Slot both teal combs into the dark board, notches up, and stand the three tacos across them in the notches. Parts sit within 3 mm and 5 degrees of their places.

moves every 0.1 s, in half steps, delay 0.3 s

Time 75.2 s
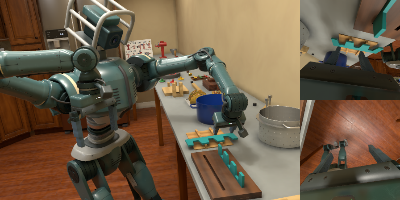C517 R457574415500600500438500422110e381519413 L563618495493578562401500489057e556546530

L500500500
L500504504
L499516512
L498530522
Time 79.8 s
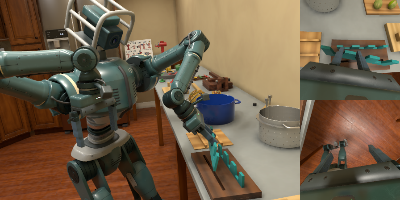C517 R457574415500600500438500422110e381519413 L547610462570572499495503400040e541528515

L498526496498498496500
L500510500
hold
hold
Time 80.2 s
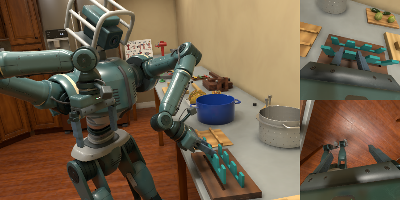C517 R457574415500600500438500422110e381519413 L544617457578562508509502400040e532537503

L498508500496500502500e512512505
L496514500492500501500e518524506
L496512500e512518503
hold
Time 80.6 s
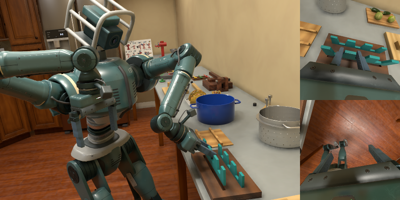C517 R457574415500600500438500422110e381519413 L544617457578562507508500400040e533538503

L500500500498500500500
hold
hold
hold
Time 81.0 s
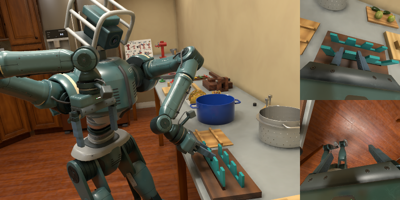C517 R457574415500600500438500422110e381519413 L543619457578562505508498400040e535540503

L500504500
L502508500
L502510500
L502508500
L500508502
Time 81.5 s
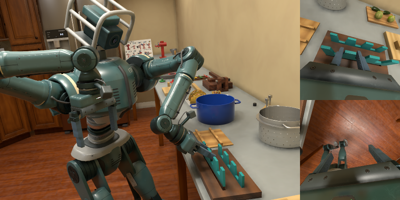C517 R457574415500600500438500422110e381519413 L543620457578562505509497400040e535540503

L500508504
L500510504
L500510500
L500510498504500500500
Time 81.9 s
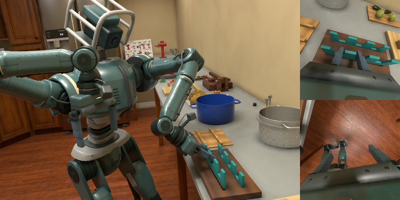C517 R457574415500600500438500422110e381519413 L544622457578562505509497400040e535541503

L500510498506500501500e500516496
L500510498506500501500e506526499
L500508498504500500500e508524501
hold
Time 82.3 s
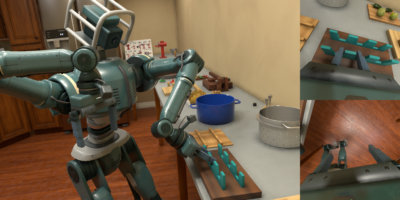C517 R457574415500600500438500422110e381519413 L544624457578562506508499400040e535544502

L500500500500500500500
hold
hold
hold
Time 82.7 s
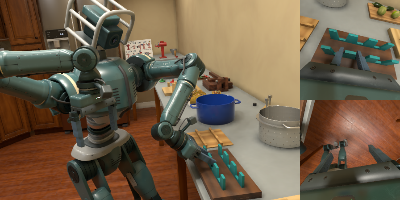C517 R457574415500600500438500422110e381519413 L544624457578562507508501400040e536546503

hold
hold
L500500500500500500517
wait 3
L498498500
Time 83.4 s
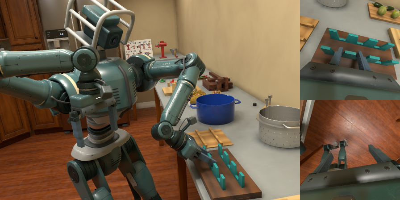C517 R457574415500600500438500422110e381519413 L544624457578562507508501400054e536546503

L482486498
L468470501500500500503
L465444515500502502500
L475424534500502504500
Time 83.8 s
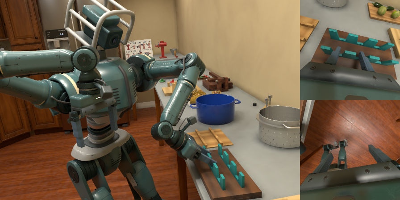C517 R457574415500600500438500422110e381519413 L542623457578562507508501400057e536546502

L509420559499502508500
L541430576499504510500e554430593
L560442590499504512500
L562454596501504512500
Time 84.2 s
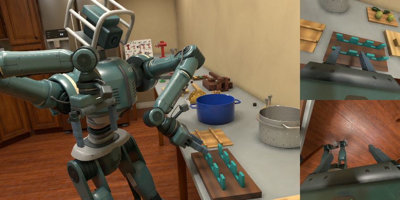C517 R457574415500600500438500422110e381519413 L538610463576564506507501400060e539536509

L563472600501506514500
L563486604501506514500
L561496606501504514500e532498654
L561502606501504514500e518508658
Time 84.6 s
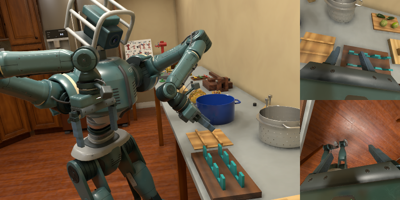C517 R457574415500600500438500422110e381519413 L551600483570571502502501400060e551525535

L561502608501506514500e505522667
L558502610501506514500e490538672
L555504607501504514500e475552666
L551504607501504514500e461580659
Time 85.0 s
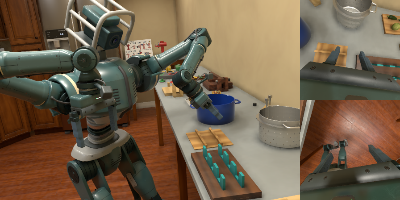C517 R457574415500600500438500422110e381519413 L564599505562578499498501400060e556527569

L544502608501506514500e446608656
L540502614501506516500e431626636
L535504622503506516500
L533504625503506514500
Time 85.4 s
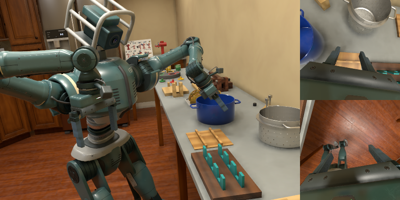C517 R457574415500600500438500422110e381519413 L575600527554584497493500400060e549544604

L525502623503508514500e409584568
L521502622503506516500e419578547
L515502622502506518500e426566536
L511502623503508516500e436554522
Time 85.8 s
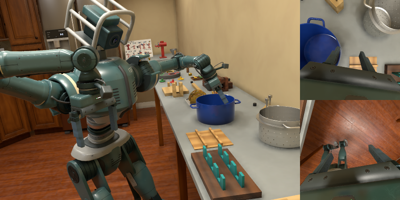C517 R457574415500600500438500422110e381519413 L581600553544590495489500401060e530565624

L503504625505508516500e442542517
L495502626505508516500e448522515
L487504623504508518500e448494521
L481502623504508518500e447468525
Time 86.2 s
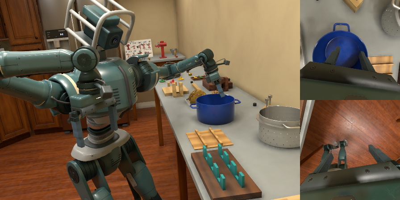C517 R457574415500600500438500422110e381519413 L584601579532595495484500401060e516577630

L479502625505508516500e450456524
L475504622505506516500e452456520
L473508622505506516500e461462515
L471512620505508516500e467460511
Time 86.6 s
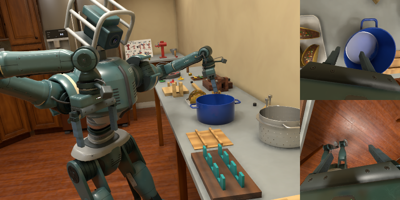C517 R457574415500600500438500422110e381519413 L580601605519598495478500402060e505573635

L467520618505508514500e469462509
L468524610505506514500e482480504
L472524586505504512500e492496501
L481518558503504508500e492494501
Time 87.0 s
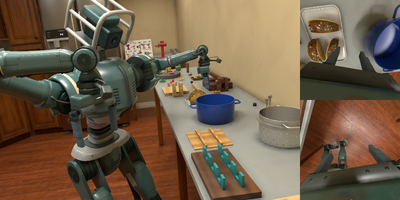C517 R457574415500600500438500422110e381519413 L574604631507600497473499404060e497565637

L489512531e494494501
Le498502500
hold
hold
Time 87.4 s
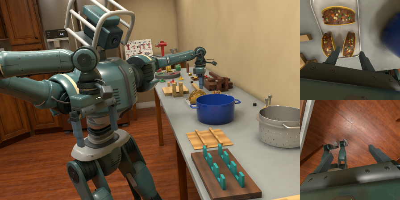C517 R457574415500600500438500422110e381520413 L570608645500600499471499404060e496564638

hold
hold
L492520499
L486540501502498500500
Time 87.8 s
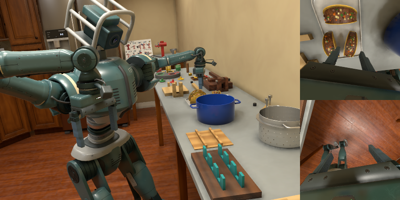C517 R457574415500600500438500422110e381519413 L570608645500600499471500404060e496564637

L484554501502496500500
L488556499
L492552499500498500500e492516499
L498542500
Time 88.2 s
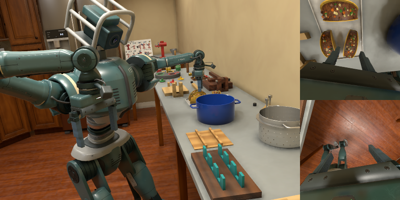C517 R457574415500600500438500422110e381519413 L567615645500600501472501404060e493565638

L500524500
hold
L500500500
L500500500500500500497
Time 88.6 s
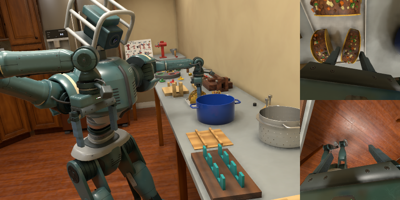C517 R457574415500600500438500422110e381519413 L566624645500600500473500404060e492567638

L500500500500500500496
L500500500500500500497
hold
L500500500500500500497
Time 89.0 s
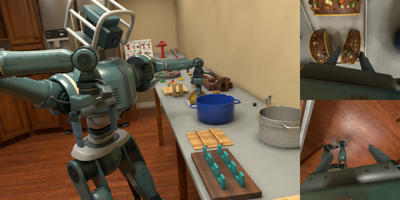C517 R457574415500600500438500422110e381519413 L566624645500600501473501404056e492567638

hold
L500500500500500500497
hold
L500500500500500500497
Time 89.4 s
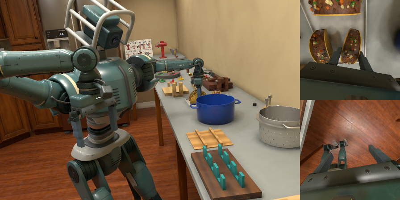C517 R457574415500600500438500422110e381519413 L566624645500600501473501404051e491567638

hold
hold
hold
L500478500
L500452500500500500497
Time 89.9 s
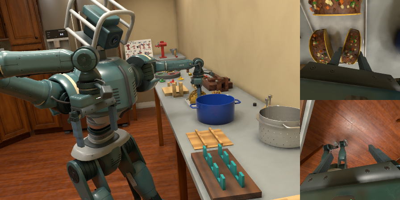C517 R457574415500600500438500422110e381519413 L566624645500600501473501404046e491567638

L500418498500500500508e506486501
L501396492e504466502
Re500508500 L503396464500498500500e508436503
L506408432500498502500e508424499
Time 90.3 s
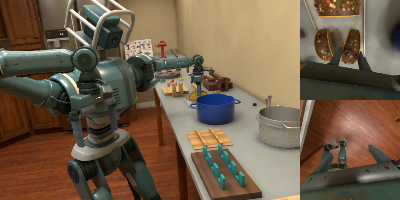C517 R457574415500600500438500422110e381518413 L566614645500600501473501404045e492565638

L511426405500496500500e518438496
L512446391498494500500e519448494
L511466382498494502500e531468493
L509480378498494502500
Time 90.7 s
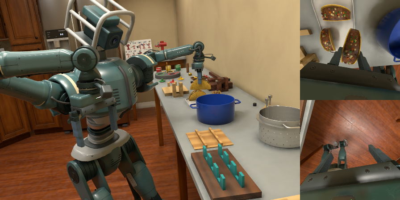C517 R457574415500600500438500422110e381519413 L568595632500600501475501403045e494552638

L509492378500494500500
L509496378500494500500
L509498376498494500500
L507498374498494500500
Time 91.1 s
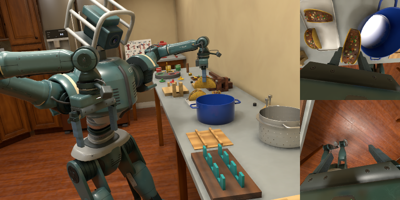C517 R457574415500600500438500422110e381519413 L570590607500600501479501402045e501548636

L507500376500494500500
L505500376500494500500
L503500376498494500500
L499498377498494500500
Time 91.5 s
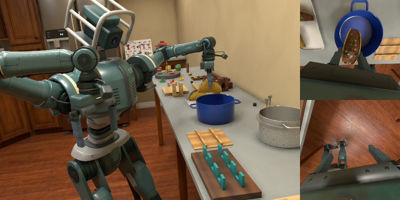C517 R457574415500600500438500422110e381519413 L571590581500600501483501401045e517550631

L497498377500494500500
L495500377500492500500e596538416
L493500375e587530407
L493498377498494500500e578520397
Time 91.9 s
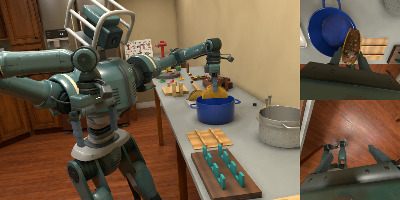C517 R457574415500600500438500422110e381519413 L571590555500600500487500401045e538557618

L491498377500494500500e568508394
Re500502500 L489498375500494500500e556484397
Re500500500 L487498376498494500500e543462401
L485498378498494500500e533458401
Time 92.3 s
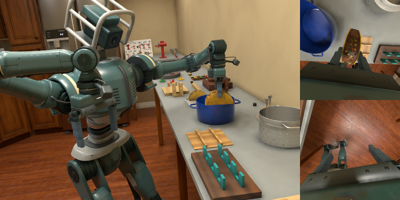C517 R457574415500600500438500422110e381519413 L569590529500600500492500400045e554562597

L483500378498494500500e525460398
L481500378498494500500
L479498378498494500500
L477498377500494500500
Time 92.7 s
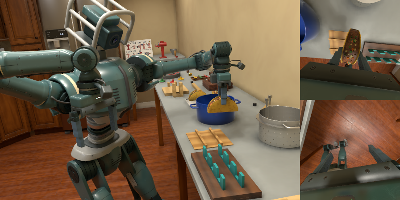C517 R457574415500600500438500422110e381519413 L566589503500600500496500400045e562554575

L477500379500494500500
L475502377498496500500
L475504377498496500500
L477510379498494500500
